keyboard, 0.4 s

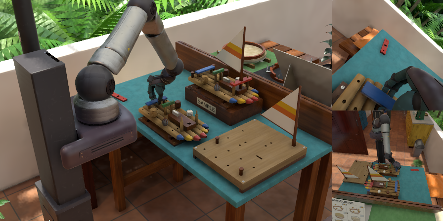R -68 909 1649, -2 100 2, -60 -3 80, 24, tips 15 28 124, 23 67 125, 6 67 125, -10 42 56, -22 42 51. Base. Camera 986, -1 50 86, 100 3 0

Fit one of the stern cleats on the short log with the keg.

> r1 z8 thumb 0 -2 0 index 0 1 0 middle 0 1 0 ring 0 0 4 little 1 -3 3
